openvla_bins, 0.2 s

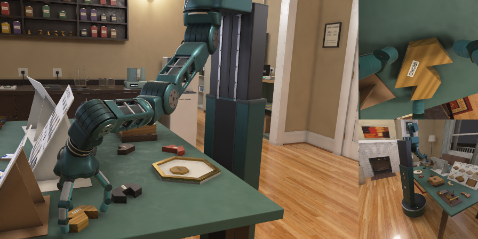R -237 215 727, -3 98 20, 81 14 -57, 94, tips 0 -37 153, 48 28 152, -63 36 153. Base. Camera 386, 3 -98 -20

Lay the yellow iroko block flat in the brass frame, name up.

128 128 128 128 128 128 144 128 132 128 123 124 128 131 126 128 128 128 128
